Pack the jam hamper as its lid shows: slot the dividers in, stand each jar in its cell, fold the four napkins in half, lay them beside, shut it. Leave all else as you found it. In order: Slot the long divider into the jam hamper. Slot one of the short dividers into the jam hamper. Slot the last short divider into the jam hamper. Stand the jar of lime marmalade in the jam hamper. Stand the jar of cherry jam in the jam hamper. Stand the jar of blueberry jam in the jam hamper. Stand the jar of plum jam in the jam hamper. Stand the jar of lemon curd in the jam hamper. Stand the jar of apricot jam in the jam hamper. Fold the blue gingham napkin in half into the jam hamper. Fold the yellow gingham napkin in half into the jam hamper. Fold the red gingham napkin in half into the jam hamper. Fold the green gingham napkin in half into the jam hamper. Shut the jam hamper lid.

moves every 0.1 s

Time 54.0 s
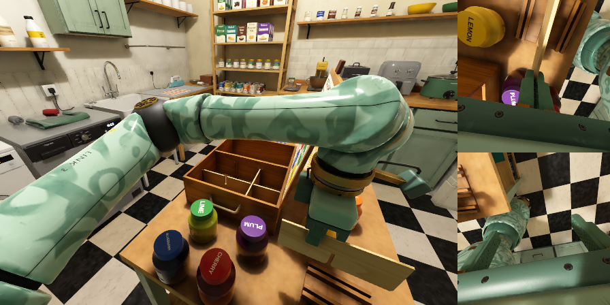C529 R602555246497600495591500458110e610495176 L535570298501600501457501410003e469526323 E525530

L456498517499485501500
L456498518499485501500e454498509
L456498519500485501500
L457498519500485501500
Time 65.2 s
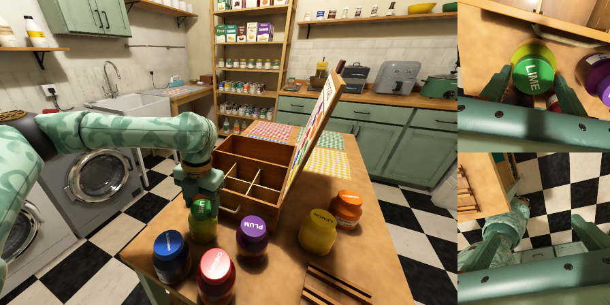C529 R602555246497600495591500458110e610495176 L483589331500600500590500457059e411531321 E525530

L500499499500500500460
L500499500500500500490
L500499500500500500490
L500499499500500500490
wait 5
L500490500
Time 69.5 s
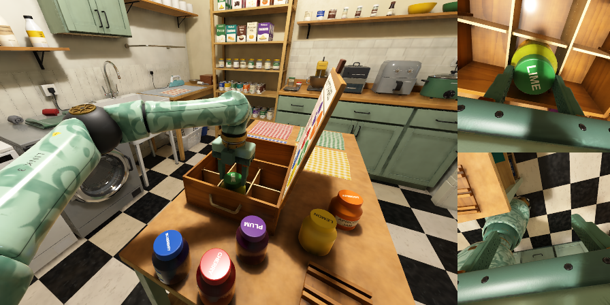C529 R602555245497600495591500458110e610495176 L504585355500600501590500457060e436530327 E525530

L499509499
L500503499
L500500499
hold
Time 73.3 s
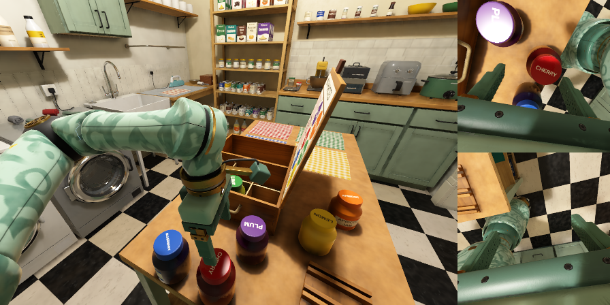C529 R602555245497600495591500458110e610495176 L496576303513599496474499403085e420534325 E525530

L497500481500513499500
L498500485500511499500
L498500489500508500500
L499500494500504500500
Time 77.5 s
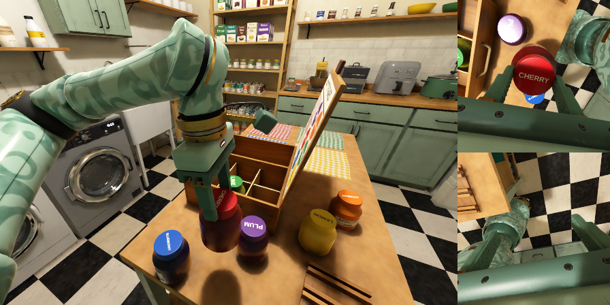C529 R602555246497600495591500458110e610495176 L497557309513599495471499404060e421523323 E525530

L511499546501484500500
L512498545501484500500
L512498545501484500500
L511498546501484499500
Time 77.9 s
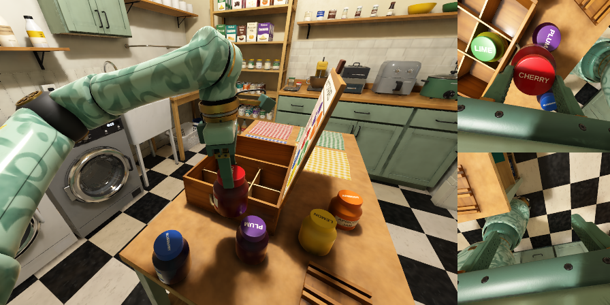C529 R602555246497600495591500458110e610495176 L502557325513599498491499400060e426523324 E525530

L511498546500484499500
L511498545500484500500
L511498545501484500500
L511498545501484500500
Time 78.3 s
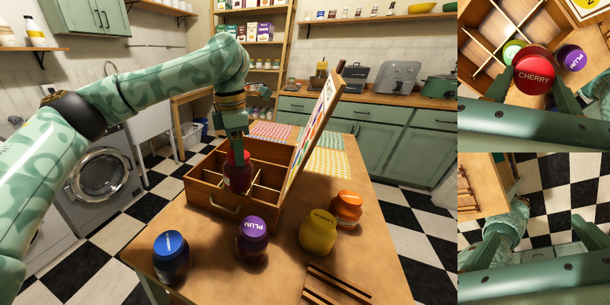C529 R602555245497600495591500458110e610495176 L507557345513599501514499401060e433523325 E525530

L511497545501484500500
L511498545501484500500
L511498544501484499500
L510501540501485499500
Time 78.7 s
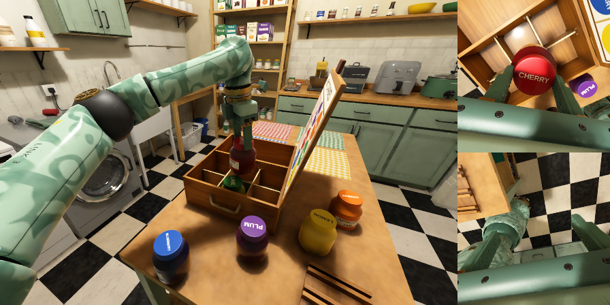C529 R602555245497600495591500458110e610495176 L512557367512599504539499408060e447523326 E525530

L508505533501488500500
L505511520501493500500
L502514507501497500500
L500509501
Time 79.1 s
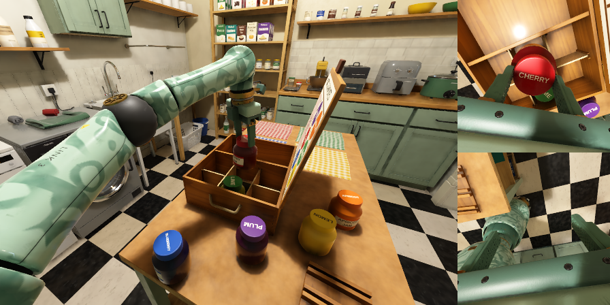C530 R602555245497600495591500458110e610495176 L514562376512599506550500413060e455526326 E525530

L500502499
hold
hold
hold
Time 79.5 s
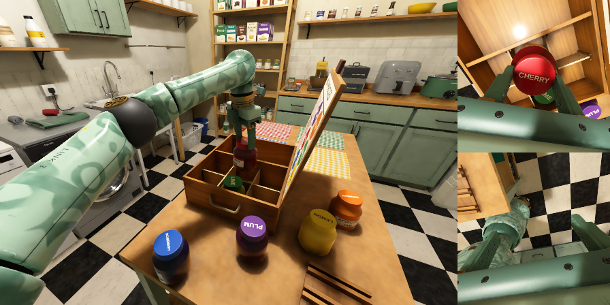C529 R602555246497600495591500458110e610495176 L515563376512599507550500413060e455526326 E525530

hold
L499497498
hold
hold
hold
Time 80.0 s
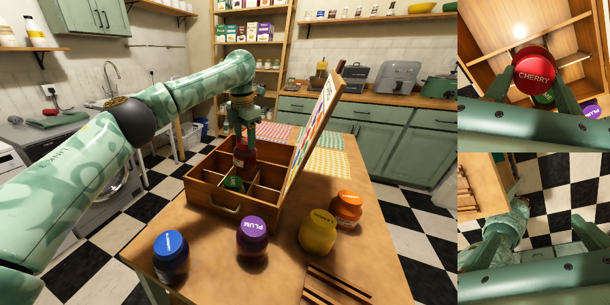C529 R602555245497600495591500458110e610495176 L515563376512599507550500413060e455526326 E525530

L499503499
L499508499
L499514499
L499517499
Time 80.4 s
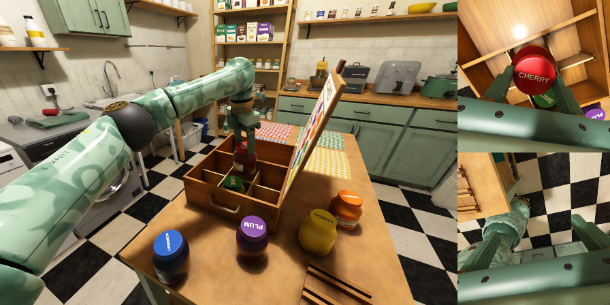C529 R602555245497600495591500458110e610495176 L514567376512599507550500413060e453529327 E525530

L499520499
L500520499
L500520498
L499520499
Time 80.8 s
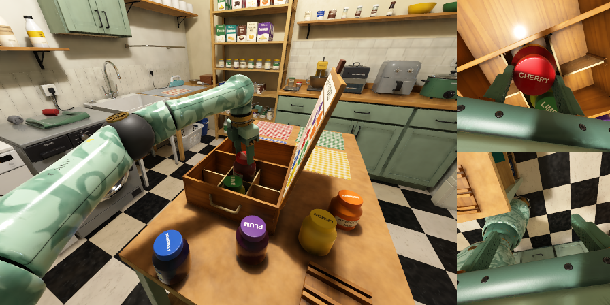C529 R602555245497600495591500458110e610495176 L514578376512599507550500413060e451534328 E525530

L499520499
L499519499
L500514499
L500509499
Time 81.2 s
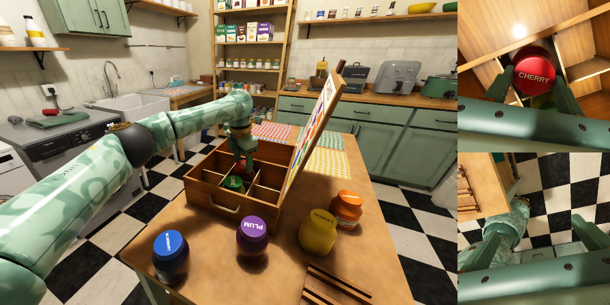C530 R602555245497600495591500458110e610495176 L514586376512599507550500413060e450539328 E525530

L500503499
hold
hold
L499499499501500500510
hold
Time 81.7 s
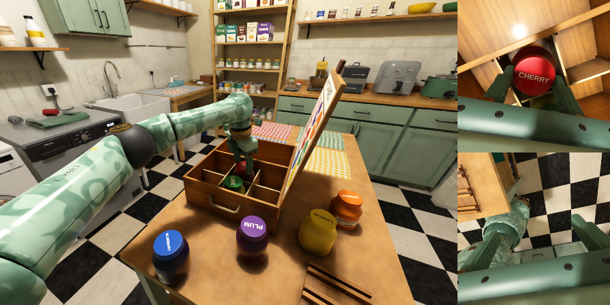C529 R602555246497600495591500458110e610495176 L514587376512599507550500413062e450540329 E525530

hold
hold
hold
hold
hold
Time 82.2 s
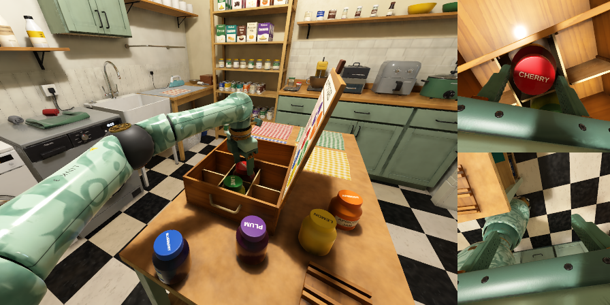C529 R602555246497600495591500458110e610495176 L514587376512599507550501413070e450540329 E525530

L500489499
L499478498499501499500
L496471492499504499500
L490472485499508499503
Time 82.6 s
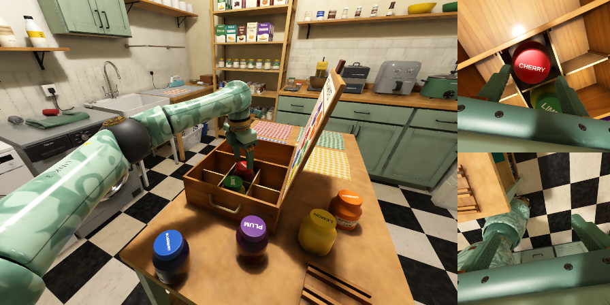C529 R602555246497600495591500458110e610495176 L513578374513599506546499411070e449536329 E525530

L485481477500513499500
L481493472500516499500
L480500469499518499500
L480501469498518498500
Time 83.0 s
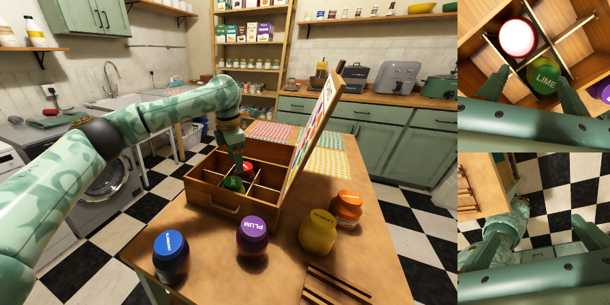C529 R602555246497600495591500458110e611495176 L506575363516599503524499403073e435536328 E525530

L480501469499518498500
L480501468499518499503
L480500468499518499500
L480500468499518499500
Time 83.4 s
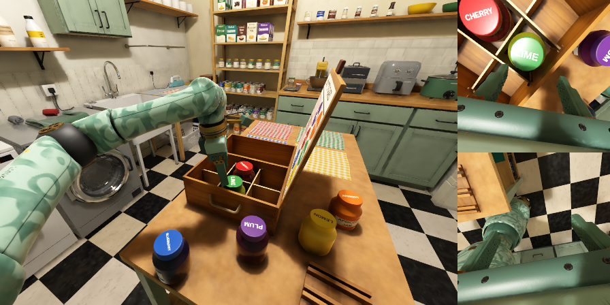C529 R602555246497600495591500458110e610495176 L497575350519598498499499400076e422538326 E525530

L479501468499518499500
L479501468498518499503
L479501469498518499500
L480501469499518498500
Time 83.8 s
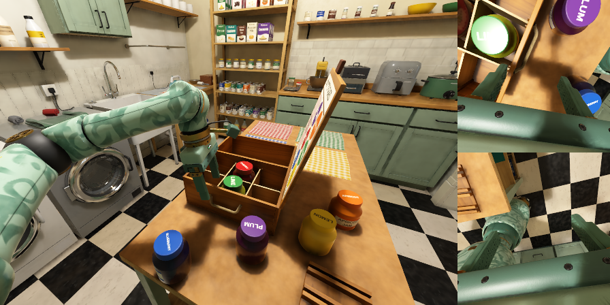C529 R602555246497600495591500458110e610495176 L489576337520598493473498404079e411540322 E525530

L480501468499518498500
L479500468499518499503
L479500468499518499500
L480501468499518499500
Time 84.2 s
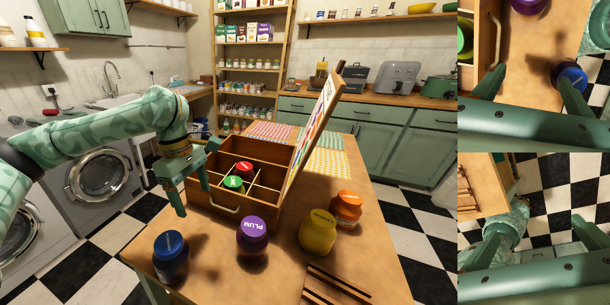C529 R602555246497600495591500458110e610495176 L480576324520597487450499414082e402541317 E525530

L479501468499518499500
L479500469499517499503
L481500471499516499500
L483501474499515499500
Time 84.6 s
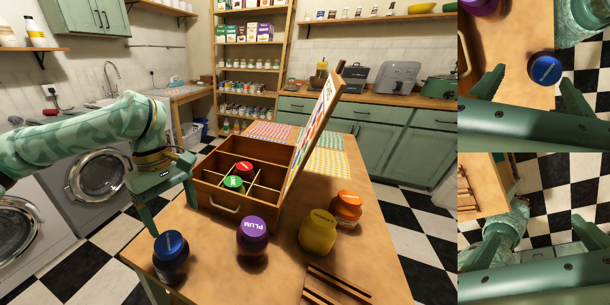C529 R602555246497600495591500458110e611495176 L473576313518597483432500426085e393542311 E525530

L486501479499512499500
L489500484499509499500
L494500491
hold
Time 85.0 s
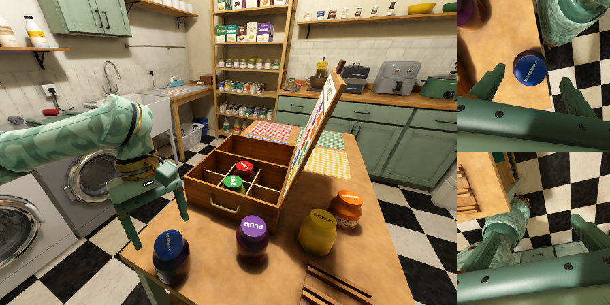C529 R602555246497600495591500458110e611495176 L468576306517597480423501436085e389542307 E525530

hold
hold
hold
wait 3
L500508502500501500496
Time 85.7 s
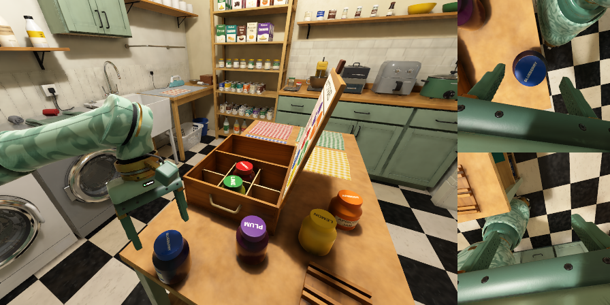C529 R602555246497600495591500458110e610495176 L468577306517597480423500436083e389542307 E525530

L500516504500501500491
L500519504
L500519502500500501497
L500519501
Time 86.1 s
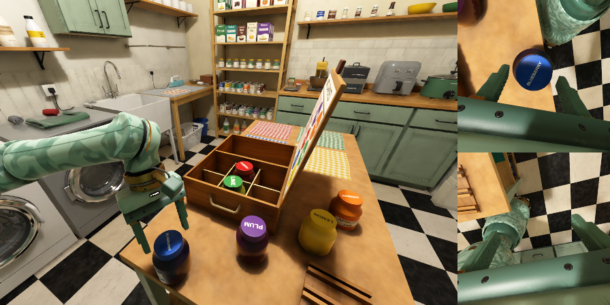C529 R602555246497600495591500458110e610495176 L468585308516597479423499437073e389545307 E525530

L499518500501500500500
L499511500
hold
hold
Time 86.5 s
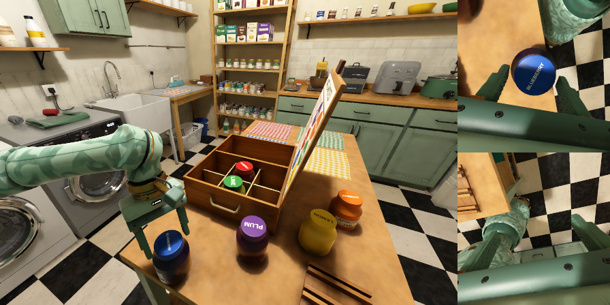C529 R602555246497600495591500458110e610495176 L468589308516597480423500437073e388547306 E525530

L500499500500500500460
L500499500500500500460
L500500500500500500460
L500500499500500500490
L500500499500500500490
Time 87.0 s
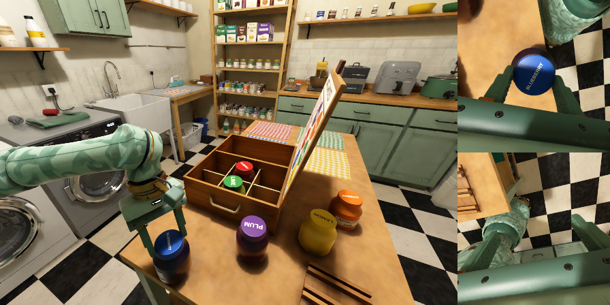C529 R602555246497600495591500458110e611495176 L468589308516597480423500437059e388547306 E525530

L500500500500500500490
hold
hold
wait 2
L501489500500499500500
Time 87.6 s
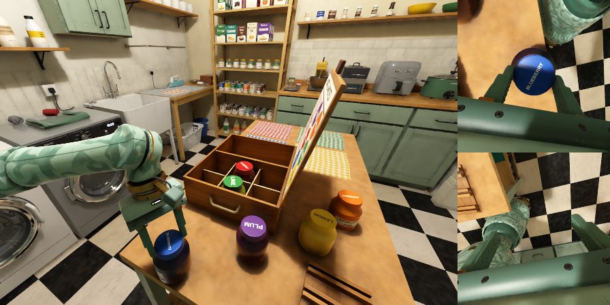C529 R602555246497600495591500458110e611495176 L468589308516597480423500437059e388547306 E525530

L501478501500497500500
L503472507500491500500
L505471512500486499500
L506473516500483499500
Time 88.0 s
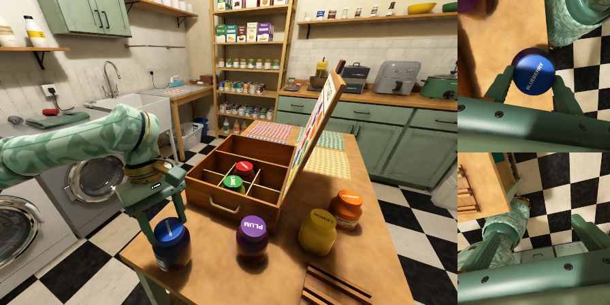C529 R602555246497600495591500458110e610495176 L469579311518597482431500428059e390544307 E525530

L506476517500482500500
L506478517500482500500
L506478516500482499500
L506478516500482499500
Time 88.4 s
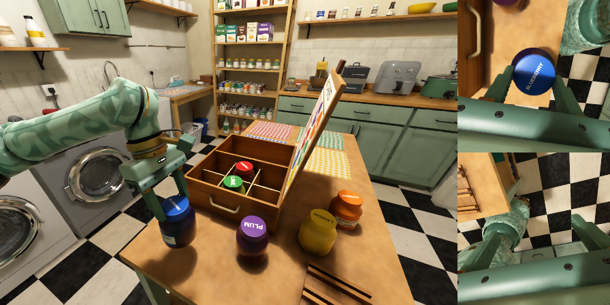C529 R602555246497600495591500458110e610495176 L472570318522597487452499412059e392540309 E525530

L505478516500483500500
L505478517501483500500
L506478517501482499500
L506479519500482499500
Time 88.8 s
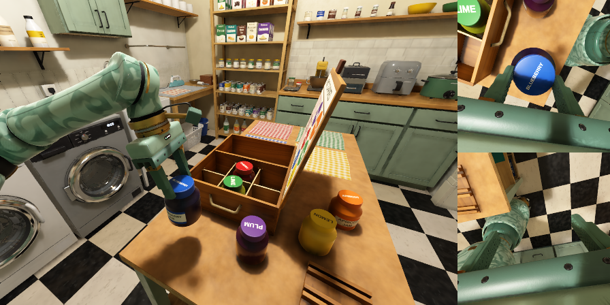C529 R602555246497600495591500458110e610495176 L474562325525597494476500403059e395536312 E525530

L507481522500483500500
L510487531500486500500
L512493540500488500500
L513498544500489499500
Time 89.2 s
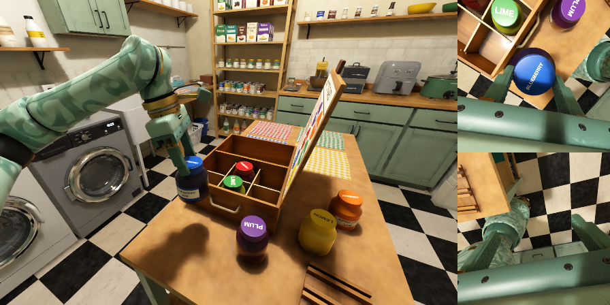C529 R602555246497600495591500458110e610495176 L478557336525597498495499400059e402533316 E525530

L514499545501490499500
L514498544501490500500
L514497544501490500500
L514498545501490500500
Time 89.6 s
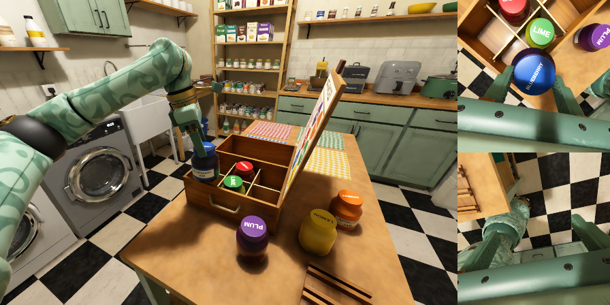C529 R602555245497600495591500458110e610495176 L484557358526597502513499401059e413533322 E525530

L513498545501490500500
L513498544501490500500
L513498543501491500500
L512502539501492500500
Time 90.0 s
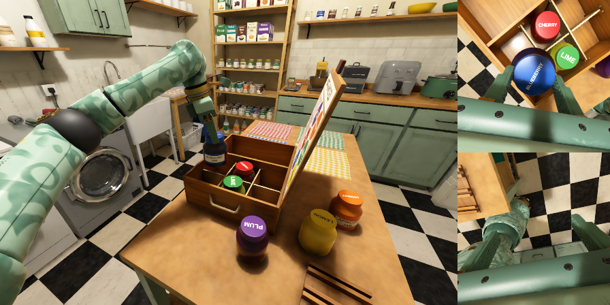C529 R602555245497600495591500458110e610495176 L490557377525597506527499404059e428531326 E525530

L510506533501493500500
L506511520501495500500
L502514507
L500510500
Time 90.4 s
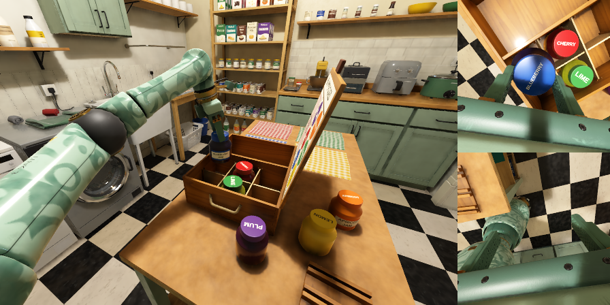C530 R602555245497600495591500458110e610495176 L493562386524597509534500406059e437533328 E525530

hold
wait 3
L499497499
hold
hold
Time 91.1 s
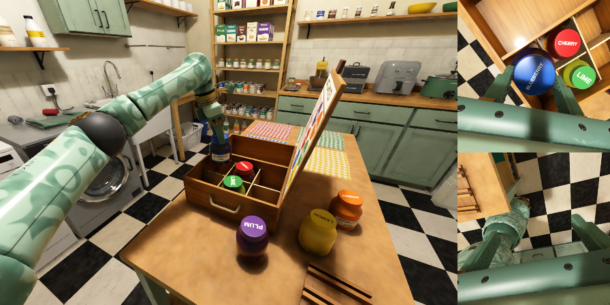C529 R602555245497600495591500458110e610495176 L493563386524597509534500406059e437533328 E525530

L499503498500500499500
L499510499
L499518499
L500523499
